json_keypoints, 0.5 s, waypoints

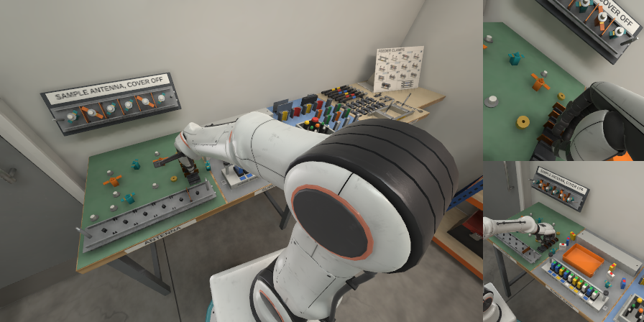R 573 174 58, 9 1 -100, 98 16 9, 6, tips 21 53 177, 33 80 178, 9 81 178, -14 57 94, -30 55 85. Base. Camera 18 131 611, 67 -23 -71, -32 -95 0
{"arm": {"points": [561.7, 172.7, 177.6, 560.0, 171.6, 56.9, 586.0, 175.9, 59.4], "thumb": [21.2, 52.5, 176.7], "index": [33.3, 80.1, 178.0], "middle": [8.9, 80.5, 177.7], "ring": [-14.2, 57.1, 93.5], "little": [-30.2, 55.4, 84.8]}, "base": [0.0, 0.0, 0.000]}

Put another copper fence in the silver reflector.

{"arm": {"points": [561.8, 172.6, 155.7, 559.2, 171.9, 35.0, 585.3, 176.2, 37.4], "thumb": [21.0, 52.1, 176.9], "index": [33.3, 80.3, 178.1], "middle": [8.9, 80.7, 177.8], "ring": [-14.3, 57.1, 93.6], "little": [-29.8, 55.5, 84.9]}, "base": [-0.1, 0.2, 0.000]}
